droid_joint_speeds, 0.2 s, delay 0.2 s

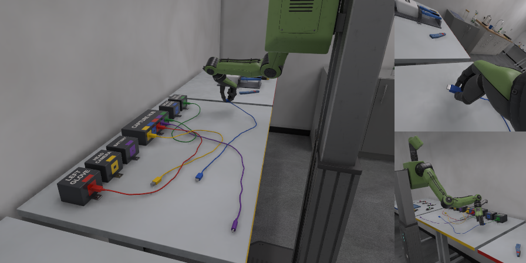R joints 7 34 80 -109 125, 365 -499 69, 5 -7 -100, -70 -72 1, 10, tips 15 35 124, 24 61 125, 6 59 125, -10 43 56. Torso joints 872. Base. Camera 33 876 517, 31 -86 -41, -94 -34 -1

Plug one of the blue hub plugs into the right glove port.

[0.00, 0.00, -0.01, 0.00, 0.00, 1.00, 0.000, 0.000, 0.000, 0.000, 0.000, 0.000, 0.000, 0.000, 0.000, 0.000, 0.000, 0.000, 0.000, -0.016, -0.001, 0.59]
